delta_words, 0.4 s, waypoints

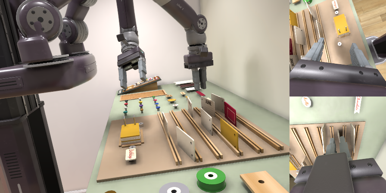R 188 188 838, 1 100 0, 98 -1 20, 14. L -57 128 781, 0 74 -67, -90 29 32, 70. Base. Camera 292, -3 23 97, 99 12 0

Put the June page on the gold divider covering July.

R right 2 down 4 away 5 ccw 1 L right 2 up 5 away 10 tipnear 3 tipright 4 B500500500
